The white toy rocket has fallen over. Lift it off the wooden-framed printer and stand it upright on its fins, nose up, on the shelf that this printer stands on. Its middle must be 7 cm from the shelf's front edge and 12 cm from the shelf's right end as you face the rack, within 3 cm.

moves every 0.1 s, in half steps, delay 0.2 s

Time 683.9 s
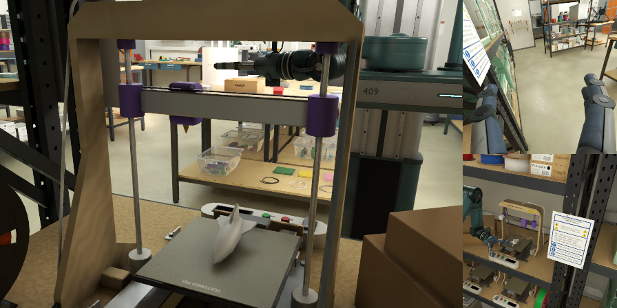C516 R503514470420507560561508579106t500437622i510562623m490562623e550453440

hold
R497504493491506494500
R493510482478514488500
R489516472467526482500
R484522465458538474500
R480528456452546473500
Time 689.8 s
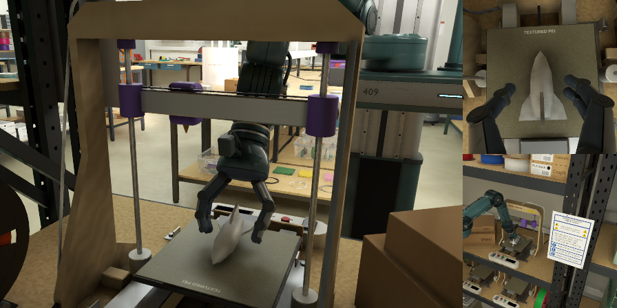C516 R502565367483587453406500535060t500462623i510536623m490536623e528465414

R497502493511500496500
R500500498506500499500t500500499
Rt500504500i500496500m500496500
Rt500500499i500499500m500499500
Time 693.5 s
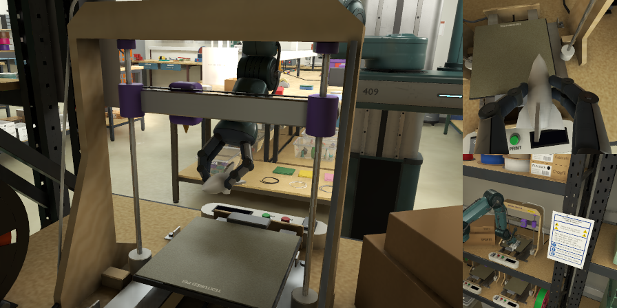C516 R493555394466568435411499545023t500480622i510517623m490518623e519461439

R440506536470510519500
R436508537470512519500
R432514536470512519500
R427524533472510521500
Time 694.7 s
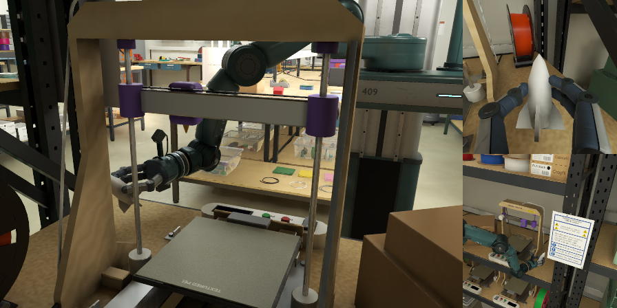C516 R446569414436502423423497564023t500480622i510517623m490518623e511519463

hold
R500498498
hold
R502502500
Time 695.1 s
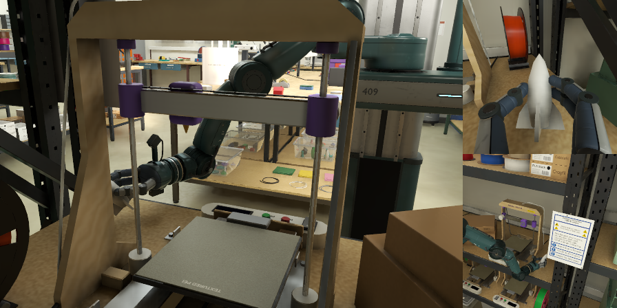C516 R444570415435500424424497565023t500480622i510517623m490518623e512521463

R506512503
R511520508
R514516513502500498500
R515510515505500497500
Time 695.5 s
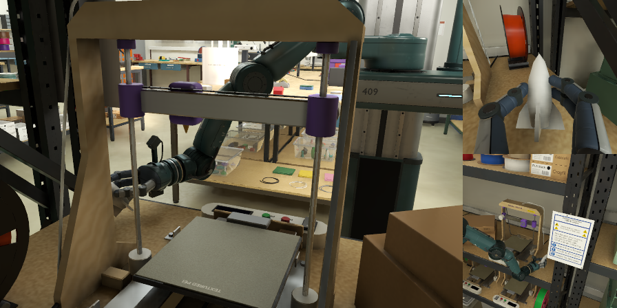C516 R445572415435500424424497565023t500480622i510517623m490518623e514525464

R517508517505502495500
R517508517507502493500
R517508517507500493500
R517508515507498493500
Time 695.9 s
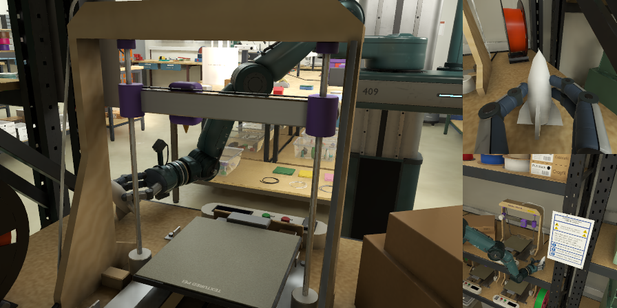C516 R448574419434504425425497566024t500480622i510518623m490518623e511520466

R518510513507500493500
R516508513507500495500
R509504506
R504500501
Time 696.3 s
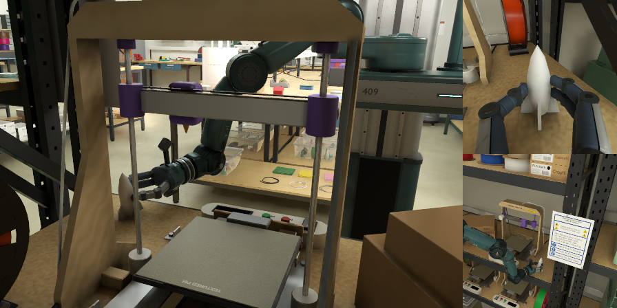C516 R451576423435511425425497566024t500480622i510518623m490518623e509516468

Rt500504499i500497500m500497499
hold
Rt500503500i500497500m500498500
Rt500501500i500499500m500499500
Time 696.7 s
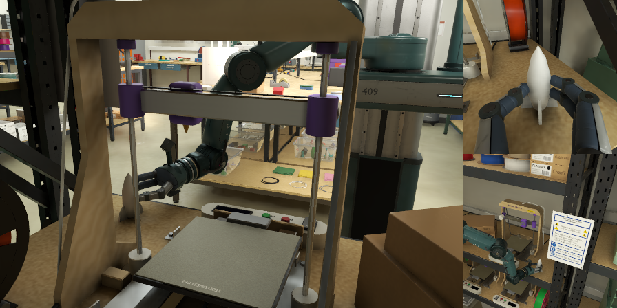C516 R452576423435512425424497565023t500480622i510518623m490517623e509516468

Rt500499500i500501500m500501500
Rt500498500i500502500m500502500
Rt500496500i500504500m500504500
Rt500495500i500505500m500506500
Rt500495500i500506500m500508500
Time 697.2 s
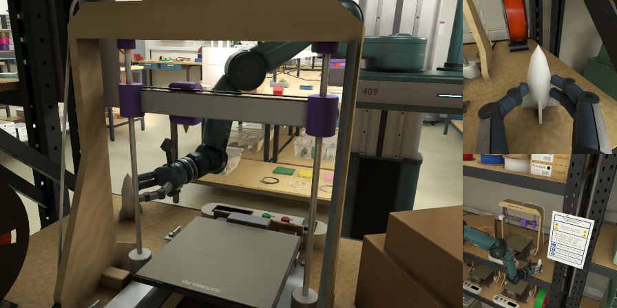C516 R452577423435512425424497565027t500478622i510520624m490519623e509516468

hold
Rt500498500i500503499
hold
R506496503t500496500i500504500m500504500
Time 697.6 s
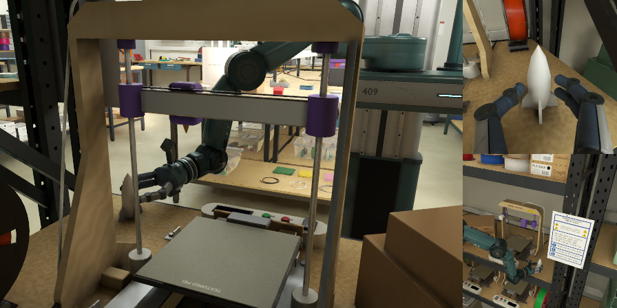C516 R452577423435512425424497565039t500473622i510526623m490526623e509516468

R517490517i500504500
R528482534502500498500t500495500i500505500m500504500
R535470539505500493500t500495500i500505500m500505500
R537464540510500488500i500504500
R537458540515500483500t500495500i500505500m500505500
